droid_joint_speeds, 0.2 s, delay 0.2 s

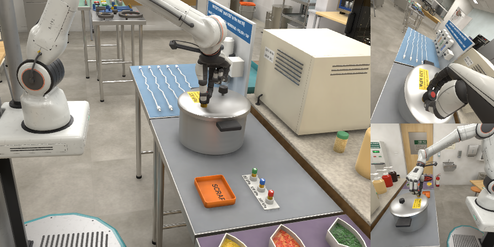R joints 14 18 99 20 75 -123, 609 4 222, 1 -1 -100, 37 93 0, 26, tips 22 42 176, 33 90 178, 8 89 178, -14 61 79, -31 60 72. Torso joints 521. Base. Camera 333 -1186 735, 15 87 -46, 99 -15 5

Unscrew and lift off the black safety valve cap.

[-0.10, 0.32, -0.49, -0.63, 0.82, -0.95, 0.92, 0.000, 0.000, 0.000, 0.000, 0.000, 0.000, 0.000, 0.000, 0.000, 0.000, 0.000, 0.000, 0.000, 0.000, 0.000, 0.000, 0.000, 0.000, 0.00]
